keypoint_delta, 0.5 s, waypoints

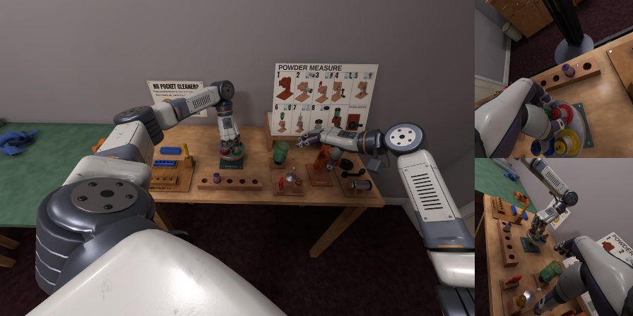R 242 429 412, -26 94 22, -71 -34 62, 96, tips 15 -12 123, 21 106 124, 4 106 125, -13 107 122, -28 104 102. L -52 543 582, -5 98 19, -27 -19 94, 10, tips 20 -30 124, 15 -64 125, 6 -45 63, -10 -43 56, -22 -41 51. Base. Head 42 47. Camera 1484, 0 73 69, 100 0 0

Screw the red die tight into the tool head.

R500500500 L497487503500502495503501486t500503500i501497501m500500500r500500500l500500500 B500500500 E499500
